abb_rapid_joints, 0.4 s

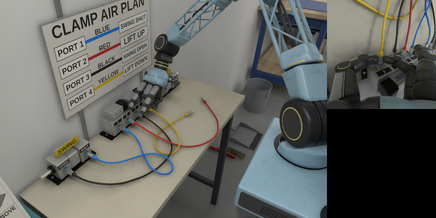R joints 48 46 39 107 8 47 -114, 658 -52 43, -3 57 -82, -3 82 57, 9, tips 0 -19 158, 30 95 176, 0 13 161, -30 95 176. Torso joints 474. Camera 90 716 726, 44 -68 -58, -84 -54 0
MoveAbsJ [48.0,45.5,38.6,107.1,8.4,46.9,-114.4], vmax, fine, tool0;
g_MoveTo 8.7;
Set_thumb [0.0,-19.2,158.2];
Set_index [30.3,94.9,176.4];
Set_middle [0.0,12.8,161.1];
Set_ring [-30.3,95.5,176.2];
Set_torso [473.6];

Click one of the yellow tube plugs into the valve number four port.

g_MoveTo 34.0;
Set_thumb [0.0,-29.1,158.2];
Set_index [30.3,113.5,166.2];
Set_middle [0.0,26.4,160.1];
Set_ring [-30.3,117.1,163.0];
